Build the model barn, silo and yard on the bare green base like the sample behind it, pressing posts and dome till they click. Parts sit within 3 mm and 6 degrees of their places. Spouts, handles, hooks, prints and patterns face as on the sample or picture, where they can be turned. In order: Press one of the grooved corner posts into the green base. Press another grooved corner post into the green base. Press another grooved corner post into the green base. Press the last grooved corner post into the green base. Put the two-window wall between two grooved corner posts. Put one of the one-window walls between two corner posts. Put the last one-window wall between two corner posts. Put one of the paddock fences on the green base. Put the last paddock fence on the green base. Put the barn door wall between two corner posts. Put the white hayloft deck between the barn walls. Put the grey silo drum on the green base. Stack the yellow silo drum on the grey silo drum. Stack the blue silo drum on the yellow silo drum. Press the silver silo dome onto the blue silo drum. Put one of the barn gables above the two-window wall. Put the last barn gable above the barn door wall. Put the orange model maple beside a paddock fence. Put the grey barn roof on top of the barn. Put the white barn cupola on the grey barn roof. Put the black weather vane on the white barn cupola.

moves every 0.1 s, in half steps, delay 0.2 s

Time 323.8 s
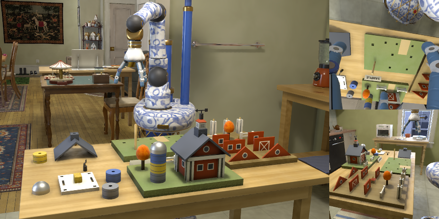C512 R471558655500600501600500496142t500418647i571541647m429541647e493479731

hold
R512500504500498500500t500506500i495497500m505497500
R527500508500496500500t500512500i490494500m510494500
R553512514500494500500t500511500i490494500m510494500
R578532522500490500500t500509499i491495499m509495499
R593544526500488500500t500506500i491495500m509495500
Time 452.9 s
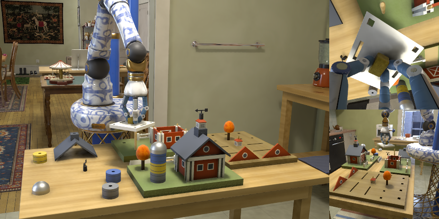C512 R478584592499600499587501450021t500470648i511507647m490508647e446469644

R563498578502538500500t500517493i497493496m500491497
R563500578502538500500
R563506578500538500500
R563512578500538498500t500504498i498499499m498497500
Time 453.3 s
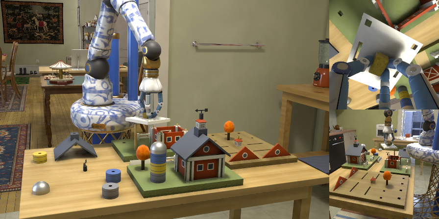C512 R492583608499600500570501429020t500471648i512506648m491507646e450468651

R564524576500536498500t500505498i497498499m498496501
R560534572500534500500t500508497i496496498m498494500
R544536555502528500500t500511497i496494498m499492500
R527532536502518498500t500513496i498491498m501491498
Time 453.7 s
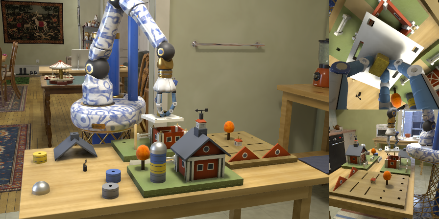C512 R505586624499600500549501413021t500471647i510508647m489508647e456468656

R512520516500508498500t500515495i499490498m503491497
hold
hold
Rt500503499i502498499m502499498
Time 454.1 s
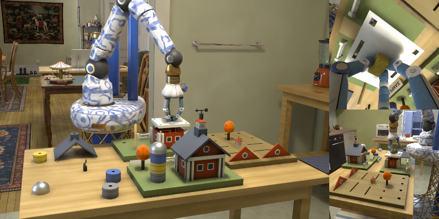C512 R512593632499600501536501407020t500471647i509508647m488506648e463471657

Rt500506499i503497499m504499497
Rt500508498i503495498m504498496
R496500497t500511496i502493498m504496496
R493502493500496498500t500513495i500492498m502494497
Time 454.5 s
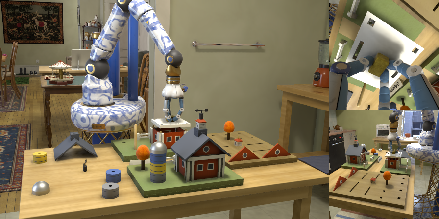C512 R512593632499600500536501407021t500470648i511508647m490508647e463471657

R493502491500494498500t500515494i497492498m500491499
hold
hold
hold
